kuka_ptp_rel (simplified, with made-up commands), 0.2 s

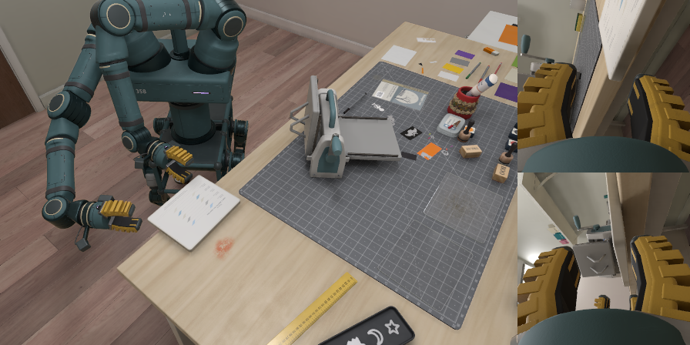R joints 31 108 83 42 -20 69 -12, 702 -4 20, 5 100 3, -3 4 -100, 44. L joints -55 87 -36 103 110 -64 83, 530 106 26, 49 86 -12, 6 -18 -98, 44. Torso joints 18. Camera 1232 349 769, -68 -3 -73, -5 100 0

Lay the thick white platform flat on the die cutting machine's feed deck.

R: PTP_REL {A1 -3.02, A2 0.40, A3 -0.11, A4 -5.44, A5 0.02, A6 4.77, A7 -2.05}
R: GRIP(42.3)
L: PTP_REL {A1 -0.35, A2 4.30, A3 -0.33, A4 -1.14, A5 -1.94, A6 -2.30, A7 -1.43}
L: GRIP(42.1)
